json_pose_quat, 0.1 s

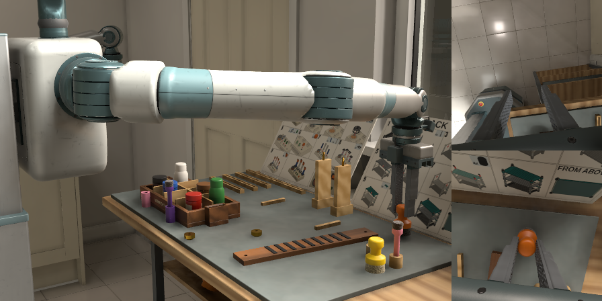R 752 -392 83, 0 0 -100, -5 -100 0, 31. L 385 530 224, 0 0 -100, 100 0 0, 54. Base. Camera -323 -1367 541, 50 84 -22, 86 -52 -1
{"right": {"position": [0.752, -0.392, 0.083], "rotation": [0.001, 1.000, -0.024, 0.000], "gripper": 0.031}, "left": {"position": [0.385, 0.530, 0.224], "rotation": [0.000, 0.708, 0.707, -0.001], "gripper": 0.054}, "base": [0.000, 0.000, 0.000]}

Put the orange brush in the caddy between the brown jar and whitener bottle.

{"right": {"position": [0.724, -0.340, 0.106], "rotation": [0.000, 1.000, -0.023, 0.000], "gripper": 0.026}}
